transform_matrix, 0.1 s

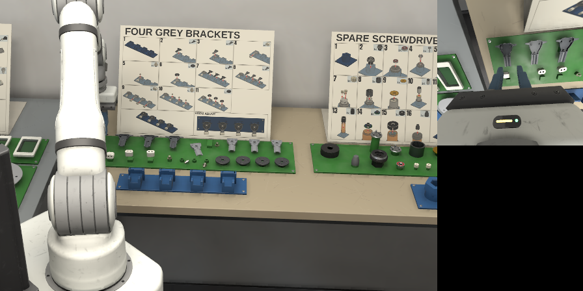R 424 453 56, 1 0 -100, 67 -74 0, 30. Base. Camera -545 -913 1024, 62 59 -52, 70 -71 2
matrix: 0.738 0.675 0.006 0.424 0.675 -0.738 0.000 0.453 0.005 0.004 -1.000 0.056; gripper: 0.030
base: 0.000 0.000 0.000

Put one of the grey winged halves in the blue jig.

matrix: 0.744 0.669 -0.003 0.422 0.669 -0.744 -0.001 0.458 -0.003 -0.001 -1.000 0.039
